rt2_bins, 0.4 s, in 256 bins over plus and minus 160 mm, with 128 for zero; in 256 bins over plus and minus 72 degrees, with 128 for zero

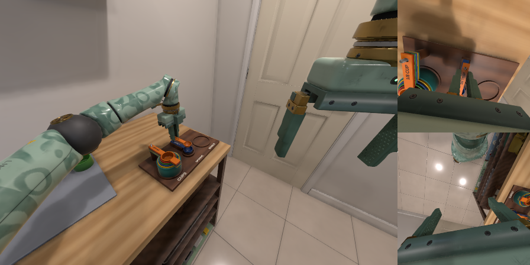R 384 -150 278, 0 0 -100, 0 100 0, 110. L 664 192 75, 0 0 -100, 89 -45 0, 14. Base. Camera 208 14 411, 82 13 -55, 15 -99 0

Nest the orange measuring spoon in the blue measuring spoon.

0 128 128 128 128 128 128 0 128 127 125 128 128 128 255 128 128 128
